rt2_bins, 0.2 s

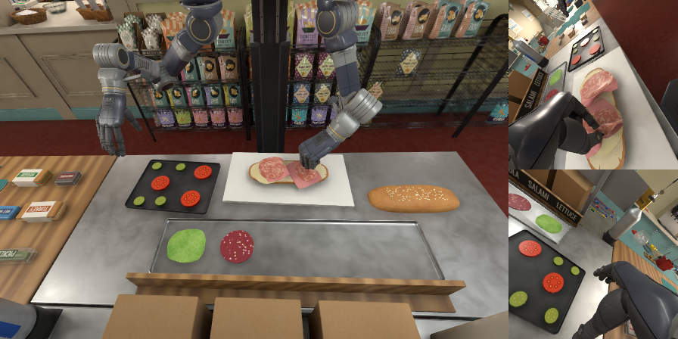R 399 -434 156, 0 0 -100, 100 -9 0, 96, tips 15 -12 123, 21 106 124, 4 106 125, -13 107 122, -28 104 102. L 419 125 57, 0 0 -100, -24 97 0, 0, tips 15 -36 124, 17 -52 125, 7 -45 63, -10 -43 56, -22 -42 51. Base. Camera 941 6 617, -67 -7 -74, -5 100 -5

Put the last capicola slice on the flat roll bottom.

0 128 128 128 128 128 128 0 128 128 128 128 128 128 128 128 128 128 128 128 128 128 128 127 130 128 128 128 128 250 127 139 129 126 115 130 128 130 133 128 131 132 128 130 131 128 128 128
